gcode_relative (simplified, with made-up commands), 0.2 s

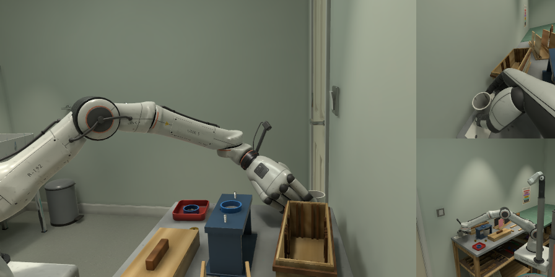R 802 372 882, 75 16 -64, 21 -98 0, 31, tips 21 30 177, 21 103 178, 9 61 101, -14 57 90, -30 56 81. Camera 685 -520 1245, -18 96 -19, 98 17 -6

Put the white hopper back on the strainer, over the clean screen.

G91 G1 X0.4 Y0.3 Z7.3 A0.0 B0.0 C0.0 S15.7
M100 (thumb) -0.1 1.9 -0.1
M100 (index) 0.8 -2.4 -0.2
M100 (middle) 0.0 0.3 -4.3
M100 (ring) 0.1 -0.1 -3.4
M100 (little) 0.1 0.3 -3.2
